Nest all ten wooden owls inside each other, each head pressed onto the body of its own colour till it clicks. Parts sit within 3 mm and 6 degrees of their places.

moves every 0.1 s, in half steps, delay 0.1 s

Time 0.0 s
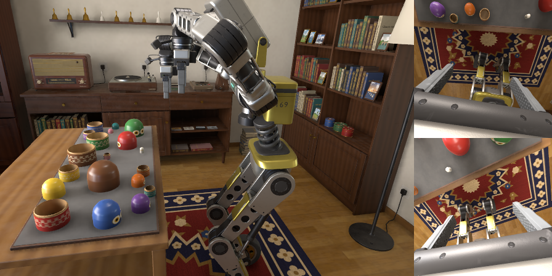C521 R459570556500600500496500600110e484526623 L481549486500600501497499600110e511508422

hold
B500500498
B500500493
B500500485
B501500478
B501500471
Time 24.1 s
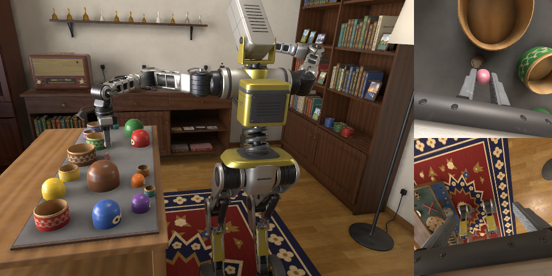C521 R566570629500600500598500519110e636526615 L401615512500600500457500590026e437554577

L497514486
hold
hold
hold
L503514501
L503524501
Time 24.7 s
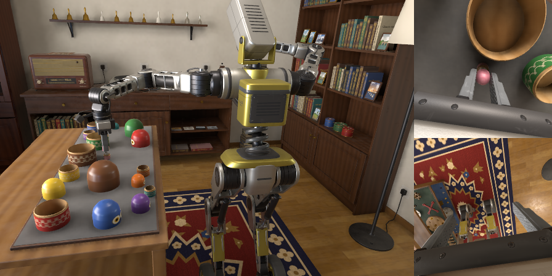C521 R566570629500600500598500519110e636526615 L401617509500600500457500590026e434555573

L501524502
L501518502
L500516500
L500514500
L500510500
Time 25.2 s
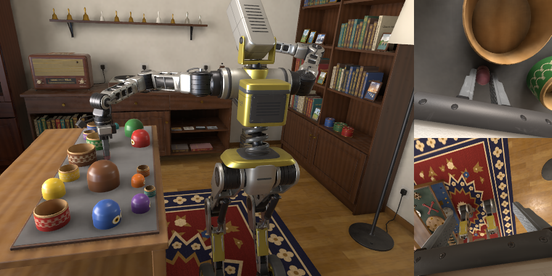C521 R566570629500600500598500519110e636526615 L401622509500600500457500590026e434557573

hold
hold
hold
L500502500500500500510
L500498500500500500505
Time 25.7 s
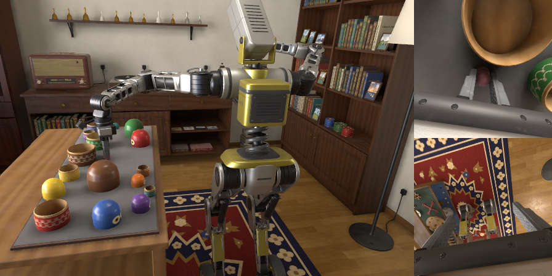C521 R566570629500600500598500519110e636526615 L401623509500600500457500590026e434557573

L500486500
L500474500
L500480500
L500494500500500500487
L500502500
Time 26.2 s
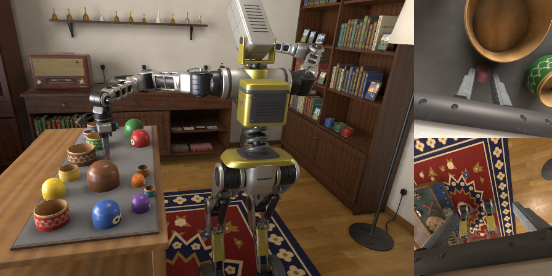C521 R566570629500600500598500519110e636526615 L401620509500600500457500590031e434556573

L500504500
L500508500
L500512500499500498493
L500518500499500498504
L500524500
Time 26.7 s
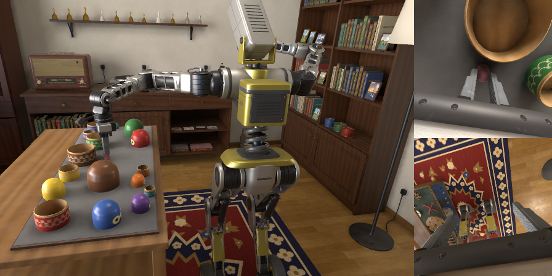C521 R566570630500600500598500519110e636526615 L401620509500600499457500590023e434556573

hold
hold
hold
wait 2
L501512502502500499510
L501506502502500499507
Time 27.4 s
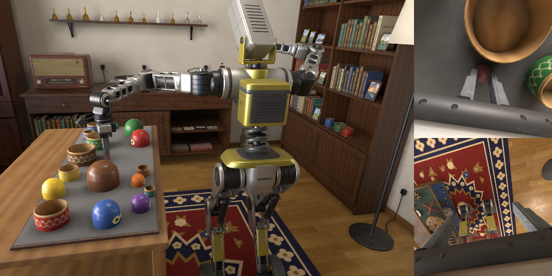C521 R567570630500600500598500519110e636526615 L401620509500600499457500590024e434557573

hold
L499502498
L500502500500500500491
hold
L500500500
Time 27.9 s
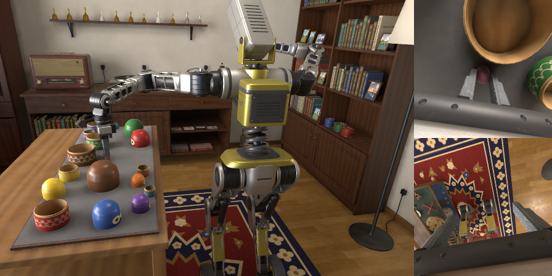C521 R566570629500600500598500519110e636526615 L401621509500600500457500590025e434557573

hold
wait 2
L507486491
L518474480
L536472460
L552476441
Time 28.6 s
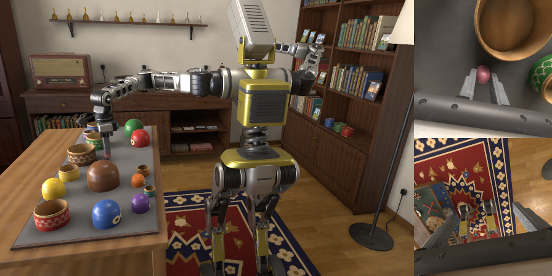C521 R566570630500600500598500519110e636526615 L404618506500600500457500590026e434556572

L560480429
L564484428
L565484425
L563484426
L563484426
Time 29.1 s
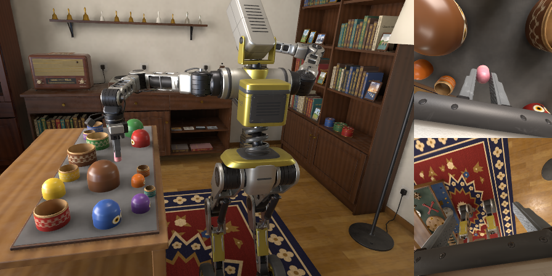C521 R566570630500600500598500519110e636526615 L421612487500600500457499590026e427555560

L564484428
L566484427
L566482427
L563482426
L563486426
